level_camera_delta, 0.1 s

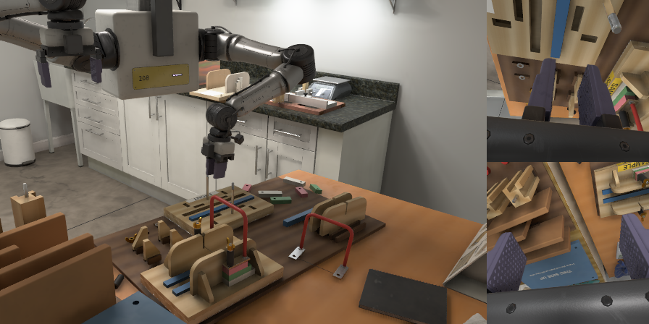R -363 180 940, 0 100 0, 80 0 60, 94. L -71 512 1234, -9 99 -8, 66 0 -75, 26. Base. Camera 698, 1 36 93, 100 -3 0

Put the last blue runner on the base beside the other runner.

R500500500 L547486506500500500508 B500500500
